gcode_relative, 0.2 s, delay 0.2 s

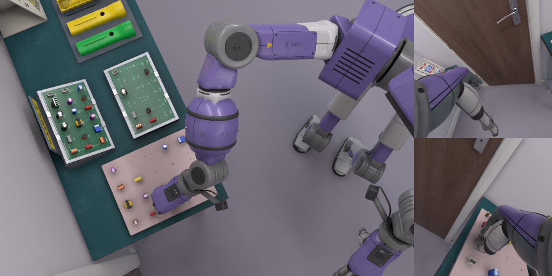R 609 -385 815, 4 -2 -100, 83 -55 5, 13, tips 15 27 125, 15 66 125, 6 44 74, -10 41 66. L 502 19 1020, 0 0 -100, -100 0 0, 96, tips 15 12 123, 21 -106 124, 4 -106 125, -13 -107 122. Base. Camera 639 -280 2048, -18 -9 -98, -53 85 2

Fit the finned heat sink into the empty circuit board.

T1 G91 G1 X0.0 Y0.0 Z0.0 A0.0 B0.0 C0.0 S0.9
T1 M100 (thumb) 0.1 2.3 0.1
T1 M100 (index) 0.1 -2.4 0.1
